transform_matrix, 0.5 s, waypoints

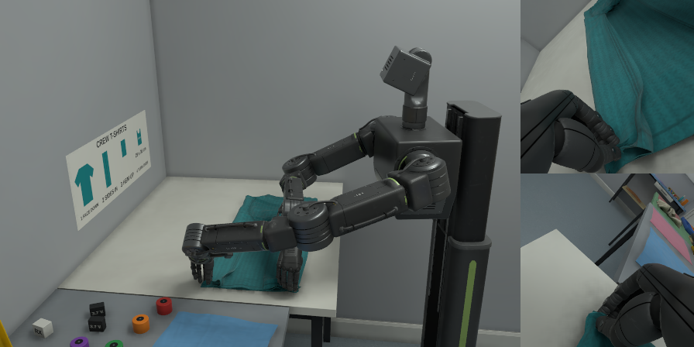R 389 164 14, 0 0 -100, 17 99 0, 0, tips 13 38 101, 15 49 105, 3 47 103, -11 44 102, -23 46 92. L 628 127 15, 0 -1 -100, -5 100 -1, 0, tips 12 -35 104, 17 -45 105, 4 -45 106, -11 -39 102, -23 -40 92. Base. Camera 456 1356 775, 1 -94 -34, -100 -1 -3
right matrix: -0.986 0.167 0.005 0.389 0.167 0.986 0.001 0.164 -0.004 0.002 -1.000 0.014; gripper: 0.000; thumb: 0.013 0.038 0.101; index: 0.015 0.049 0.105; middle: 0.003 0.047 0.103; ring: -0.011 0.044 0.102; little: -0.023 0.046 0.092
left matrix: -0.999 -0.050 0.001 0.628 -0.050 0.999 -0.007 0.127 -0.001 -0.007 -1.000 0.015; gripper: 0.000; thumb: 0.012 -0.035 0.104; index: 0.017 -0.045 0.105; middle: 0.004 -0.045 0.106; ring: -0.011 -0.039 0.102; little: -0.023 -0.040 0.092
base: 0.000 0.000 0.000

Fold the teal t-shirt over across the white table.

right matrix: -0.985 0.170 -0.001 0.387 0.170 0.985 -0.006 0.149 0.000 -0.006 -1.000 0.036; thumb: 0.017 0.061 0.088; index: 0.016 0.030 0.097; middle: 0.004 0.041 0.101; ring: -0.011 0.043 0.102; little: -0.023 0.045 0.092
left matrix: -0.999 -0.051 -0.001 0.628 -0.051 0.999 -0.004 0.119 0.002 -0.004 -1.000 0.035; thumb: 0.017 -0.067 0.085; index: 0.017 -0.028 0.097; middle: 0.004 -0.035 0.100
